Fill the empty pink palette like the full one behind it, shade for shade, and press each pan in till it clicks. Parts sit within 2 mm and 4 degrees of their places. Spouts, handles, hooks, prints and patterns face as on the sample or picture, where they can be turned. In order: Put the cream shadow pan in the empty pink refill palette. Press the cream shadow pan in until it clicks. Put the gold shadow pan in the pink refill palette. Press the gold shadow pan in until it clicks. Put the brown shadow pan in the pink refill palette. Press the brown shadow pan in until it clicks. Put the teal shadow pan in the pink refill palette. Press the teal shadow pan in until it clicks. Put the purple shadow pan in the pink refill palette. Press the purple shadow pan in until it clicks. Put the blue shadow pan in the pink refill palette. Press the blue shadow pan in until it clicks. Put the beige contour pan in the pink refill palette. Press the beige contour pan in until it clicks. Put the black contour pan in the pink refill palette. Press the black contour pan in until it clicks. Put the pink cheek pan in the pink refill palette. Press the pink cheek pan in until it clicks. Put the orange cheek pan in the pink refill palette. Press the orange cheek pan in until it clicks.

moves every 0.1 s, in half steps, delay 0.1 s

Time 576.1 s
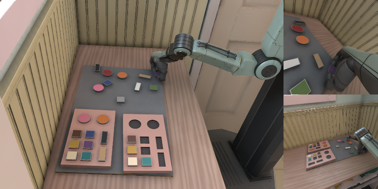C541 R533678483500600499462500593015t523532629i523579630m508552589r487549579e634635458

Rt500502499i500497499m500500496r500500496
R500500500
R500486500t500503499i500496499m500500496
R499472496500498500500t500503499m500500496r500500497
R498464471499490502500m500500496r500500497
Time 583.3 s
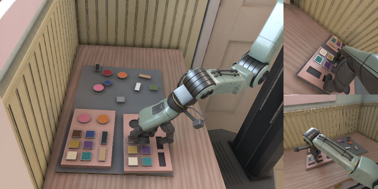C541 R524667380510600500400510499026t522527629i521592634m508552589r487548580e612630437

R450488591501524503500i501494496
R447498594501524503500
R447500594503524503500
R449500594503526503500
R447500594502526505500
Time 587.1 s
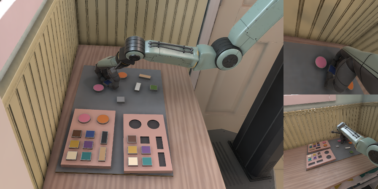C541 R479677460500600500426500567013t522533629i523578630m508552585r487548576e590624452

R525462454497486503500m500500496r500500497
R536470434494480504500m500500496r500501497
R541478421494476506500
R545484416494476506500m500501498r500501498
R545488416494476506500
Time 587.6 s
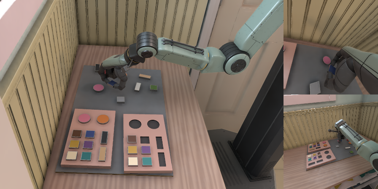C541 R486668446496600497417499555013t522533629i524578631m508552579r487549571e599628451

R543490416493474508500r500501498
R544490414493474508500
R546494414492474505500
R545496416492474505500
R545496416492474505500
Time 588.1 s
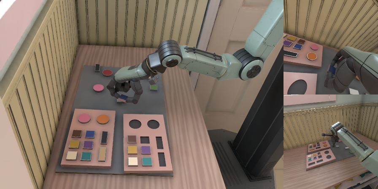C541 R499665422491599490406495534013t522533629i524578631m508553578r487551569e612632449

R543496416494474506500
R543498416494474506500
R545502416492474505500
R542504419492474505500
R538506424492476505500
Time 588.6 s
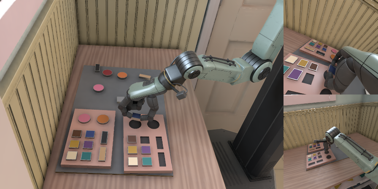C541 R511665398488598482401490510013t522533629i524578631m508553578r487551569e621634450

R532512441494482504500
R521518461495488502500
R509514482
R501510496
hold
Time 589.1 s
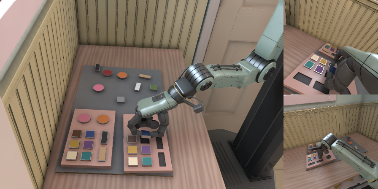C541 R518668384488596476401487496013t522533629i524578631m508553578r487551569e625634450

hold
hold
hold
hold
R502508501499498502500
R501518503
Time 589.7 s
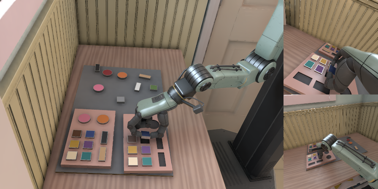C541 R518668384488596475401486496013t522533629i524578631m508553578r487551569e625634450

R501518503
R500514500
R500512500
R500508500
R502502501
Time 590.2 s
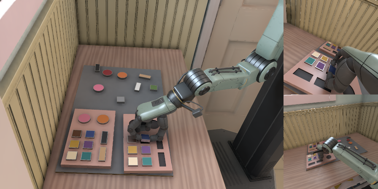C541 R518673384488596475401486495013t522533629i524578631m508553578r487551569e626634451

R503500503i500497498
Rt500501500i500499500
R501500503t500499500i501500500
R501500503i501500500
R499500502t500499500i500501500
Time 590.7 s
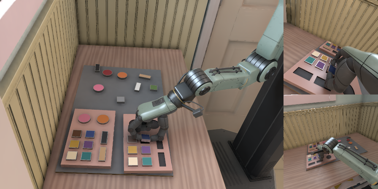C541 R519673384487596475401486495014t522533629i524579631m508553578r487551569e627634452

Rt500498500
Rt500496500i499503500
Rt500495500i499505499
Ri500503499
Ri500501500
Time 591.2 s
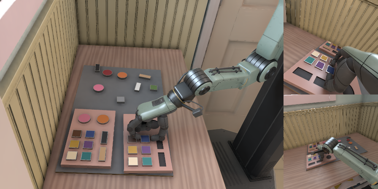C541 R519673385488596475401486495021t522528629i523583631m508553578r487551569e627634452

hold
R500498500503500499500t500499500
R501490498509500493500
R503482497513500488500t500501500i500501500m500499503r500499503
R516486502519500481500m500499506r500499506
R530494505525500477500m500500507r500499507
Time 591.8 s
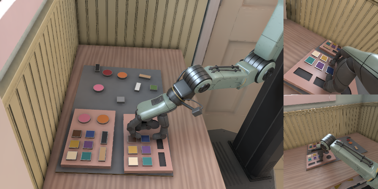C541 R520671385494598482400493495022t522527629i523584631m508553580r487550571e624634449

R526498503527500478500t500501500m500500507r500499506
R517502500524500481500m500500505r500499504
R507514498513500488500m500500503
R502524501r500500502
R501528503501500498500m500500501r500500501
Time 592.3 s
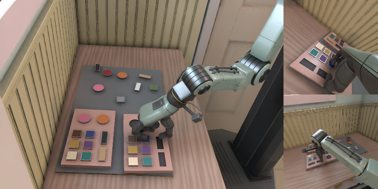C541 R525672386509600500401509495020t522528629i523583630m508552589r487548579e616632443

R504534501i499501502
R506532502
Ri499503504
Ri499504505
Ri498505506
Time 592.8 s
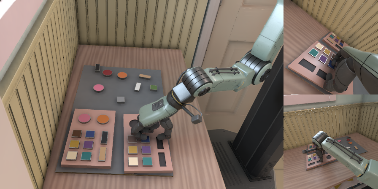C541 R525673386507600499400507495019t522529629i523581627m508552589r487548580e617632443

R508524503t500502500i499503505
R508504503t500501500i499503504
R506480506t500503499i500500502m500500498r500500498
R502462524503490497500t500504499i500497500m500499496r500500496
R496452545502480501500t500504499
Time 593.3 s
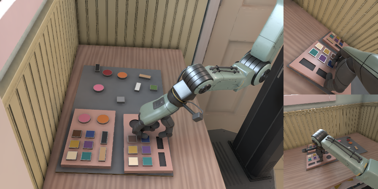C541 R526670387509600501401509494017t523531628i523583630m508552588r487548578e617632443

R496468564501472503500i500497499m500500496r500500496
R496486577501468503500t500498501i500500501m500501504r500500504
R495496579501466503500
R495500579501466504500
R495500579502466505500
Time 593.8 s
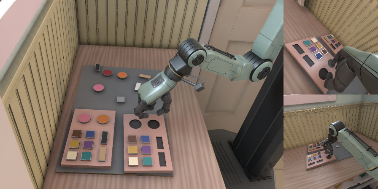C541 R524664406505600504406506465016t523532629i523581631m508552589r487548579e621634451

R495498579502466505500
R495502579502468505500
R494502581502468505500
R494502581503466503500
R495504579503466503500
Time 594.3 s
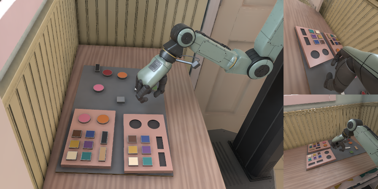C541 R523664429499600506422502437016t523531629i523581631m508553590r487548580e625634456

R495504579501466504500
R495504579501466504500
R494504581503466503500
R494506581503466503500
R495508579503466503500
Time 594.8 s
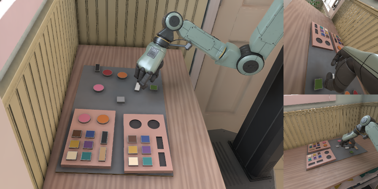C541 R521665451492600505447500415016t523531629i523581631m508553590r487548580e619633461

R495508579503466503500
R496510577503468503500
R495512573503470503500
R496514558503476503500
R497516539502484501500
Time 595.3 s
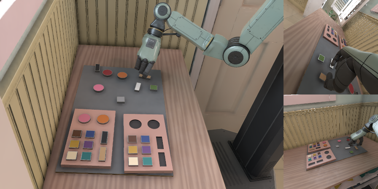C541 R519668472487599503475499403016t523531629i523581631m508553590r487548580e608630469

R498514518502492501500
R499508504
hold
hold
R500500500
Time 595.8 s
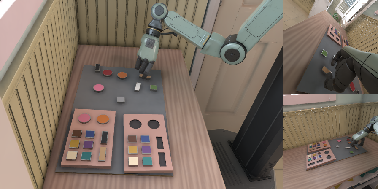C541 R519670476486599503481500402016t523531629i523581631m508553590r487548580e605629471

hold
hold
R500512500
R502526501501502498500
R502528501
R500524500t500502500i500498500
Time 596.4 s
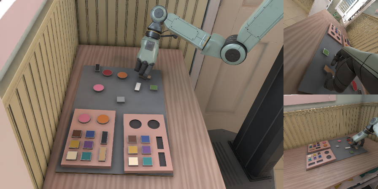C541 R519674476487599503480500402016t523531629i523581631m508553590r487548580e606629471

R500520500t500505500i501495500
R500514500i501495500
R500508500i501495500
Rt499502500i500495500
Ri500495500
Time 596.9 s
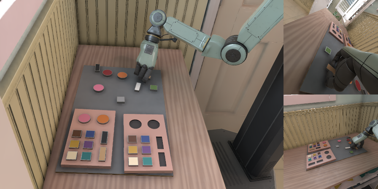C541 R519678476487599503480500402008t523536629i524575630m508553590r487548580e606630471

Ri500498500
Rt500500499i500499499m500500499r500500499
Rt501502498i501498499m500499496r500500496
R502500501
R500486500t501503499i501497499m500500496r500500496
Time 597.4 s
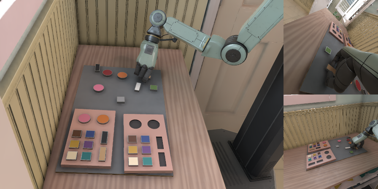C541 R519678476487599503480501402007t522537628i524573630m508552588r487549578e606630471

R499472496i500496499m500500496r500500497
R504464472497510501500m500500496r500500497
R508466443496520501500i500497500m500500496r500500497
R509472421496526501500i500498499r500501497
R510480408494530500500m500501498
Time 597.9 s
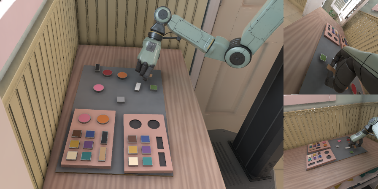C541 R520670468487599503470499405006t523537628i524572631m508552581r487549572e609631468

R512486402493534502500t500504499i501496498r500502499
R512488402493534502500m500501498r500501499
R512490402493534502500
R510492402490534503500
R511494400490534503500r499500499
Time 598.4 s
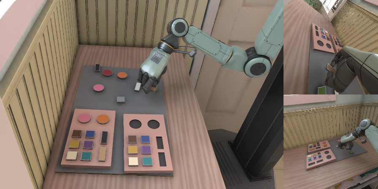C541 R523666440487599502441494420006t522537628i524572630m508553578r487550570e625634459

R512494402493534502500
R512496407493532502500
R512496409493530502500
R509496410493530502500
R509498410493530502500
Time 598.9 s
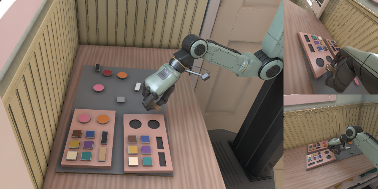C541 R526665414486599500419489442006t522537628i524572630m508553578r486550569e635635458

R511500410493530502500
R511498410493532502500
R510498408493532502500
R510500406493532502500
R511502404491532501500
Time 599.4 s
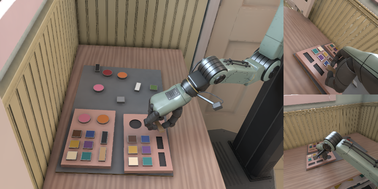C541 R529664391485599499407486467006t522537628i524572630m508553578r486550569e631635454

R510506406491532501500
R508508420494528500500
R506512441496520501500
R505514463497512501500
R501512485
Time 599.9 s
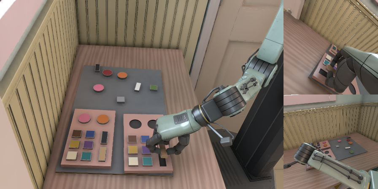C541 R531667367483599498402483496006t522537628i524572630m508553578r486550569e623633441

R501506498498500499500
Rt500503499
Rt501502500i500497499m500500501r501500501
Rm500500502r501500502
Rm500499503r500499503
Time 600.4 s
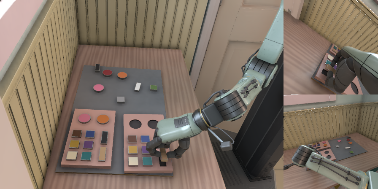C541 R532668366483599497401483497007t523537629i524572630m508553579r486550570e622632440

hold
hold
R499510502501502498500
R501518503
R499518502
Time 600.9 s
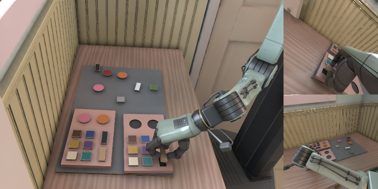C541 R532670366484599498401484497007t523537629i524572630m508552581r486549572e622632440

R499516502
R500512500
R500506500
R502502501
R505500504t500502499i500498499m500500501
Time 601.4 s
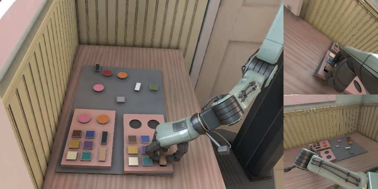C541 R532673366484599498401484498007t523537629i524572630m508552581r486549572e622633440

R502500505t500501500i500499500m500500501
Rt500499500i500501500m500500499
R499500502m500500499
Rt500499500i500501500
Rt500499500i500501500
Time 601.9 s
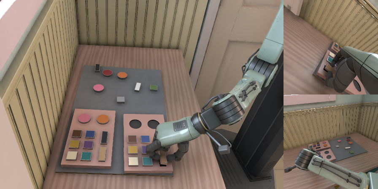C541 R532673367484599498401484497008t523535629i524573631m508552581r486549572e623633441

Rt500496501i500503500
Rt500496500i499504500
Rt500498500i499504500m500500503r500499503
Rt500500499
Rr500500502
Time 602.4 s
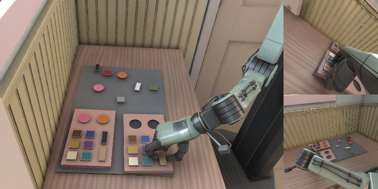C541 R532673367484599498401484497014t523532629i523578631m508552583r486549574e623633441

R500498500501500498500i500501500m500500502r500500501
R500490500501502492500t500501500m500500504r500500503
R502482501501502485500m500500504r500500503
R514486503503500480500t499501500m500500503r500500503
R526496503503498474500m500500502
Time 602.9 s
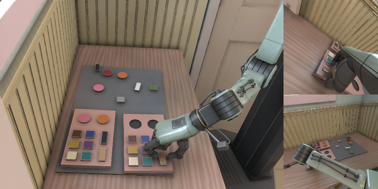C541 R533671367492600499400492498014t523533629i523579631m508552588r486549578e621632439

R523500502503500474500
R514504503502500477500
R506514502501500485500
R500524500
R499528502
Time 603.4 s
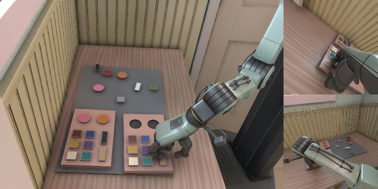C541 R538672368510599500401510498013t522533629i523578630m508552589r486549579e617631436

R504534501
R506532502i499503503
Ri498504505
Ri498505506
Ri498506507
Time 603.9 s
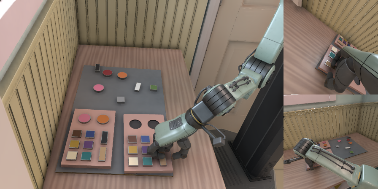C541 R537673368508600499400508498011t522534629i524576626m508552589r486549579e617631437

R508524501t500498500i498509508
R506502500i497510508
R502480505i497511508
R484464526503498497500i498510505
R466458554i499503500
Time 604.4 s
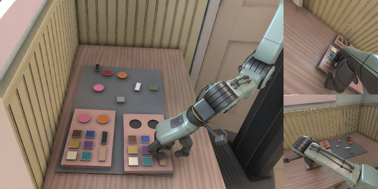C541 R538670369510600500401510498018t522532629i522586635m508552589r486549579e617631436

R456470575500496500500i501496496
R451486584i501494496
R446496585501496503500
R445498587501496503500
R447498589501496503500
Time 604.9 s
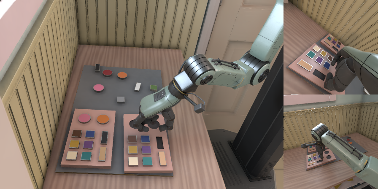C541 R524664390509600501401509494017t522531629i523582631m508552589r486549579e615632442

R447498589501496504500
R445500587501496504500
R446500585501496503500
R445500587501496503500
R447502587499496504500
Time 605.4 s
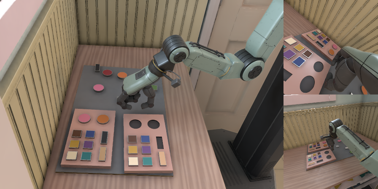C541 R509664415507600501401507490016t522531629i523582631m508552589r486549579e612632449

R447502587499496504500
R447500587501496503500
R447502587501496503500
R445502587501498504500
R447504587501498504500
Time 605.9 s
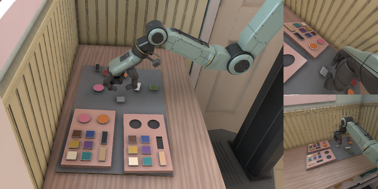C541 R494665440505600500401505485016t522531629i523582631m508552589r486549579e603630454

R447504587501496503500
R447504587501496503500
R445504587501496504500
R447506587501496504500
R447506587501496503500
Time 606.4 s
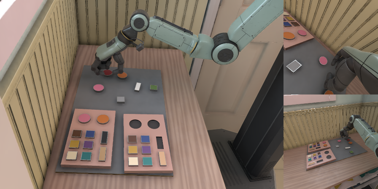C541 R478666464503600500402503481016t522531629i523582631m508552589r486549579e591624463

R449508584501496503500
R453508577
R464512559501498504500
R474514542
R488512521
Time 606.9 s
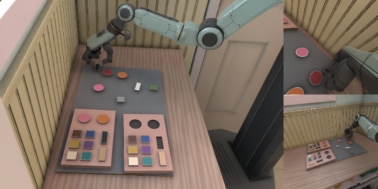C541 R466669485501600500402501478016t522531629i523582631m508552589r486549579e578615473

R497508503
hold
R501502498
hold
hold
hold
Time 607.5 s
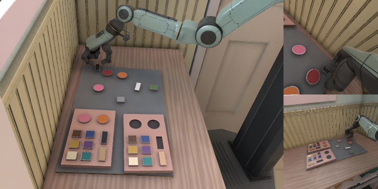C541 R465670486500600501402500478016t522531629i523582631m508552589r486549579e576614474

R499512497500494500500
R497526497500488500500
R496530499
R498526499t500499500i500498500
R502518501500506500500t500502500i501494500
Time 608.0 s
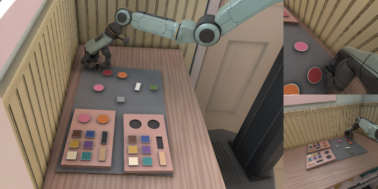C541 R464676486500600501404500473016t522531629i523582631m508552589r486549579e575613475

R502512501500512500500t500503500
R501508498500514500500t500504500i501494500
R500504500499514502500t500503500i500494500
Rt500503500i500495500
R503502499500502500500t500503500i500495500
